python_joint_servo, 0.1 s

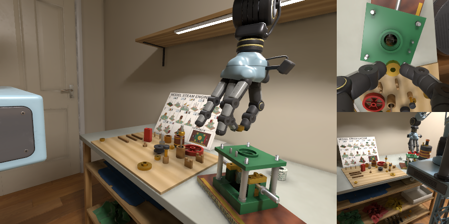R joints 56 30 42 118 -28 43 -156, 575 -204 1014, -1 1 -100, -94 35 2, 19, tips 0 -22 175, 30 95 176, 0 20 177, -30 108 171. Torso joints 547. Camera 132 -349 1096, 73 66 -15, 68 -74 5
arm.servo_j([0.975, 0.517, 0.728, 2.063, -0.487, 0.755, -2.724])
arm.gripper.move(0.019)
arm.move_thumb(0.000, -0.022, 0.175)
arm.move_index(0.030, 0.095, 0.176)
arm.move_middle(0.000, 0.020, 0.177)
arm.move_ring(-0.030, 0.108, 0.171)
torso.move(0.547)

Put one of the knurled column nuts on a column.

arm.servo_j([1.042, 0.566, 0.725, 1.990, -0.523, 0.792, -2.866])
arm.gripper.move(0.004)
arm.move_thumb(0.000, -0.013, 0.173)
arm.move_middle(0.000, 0.007, 0.172)
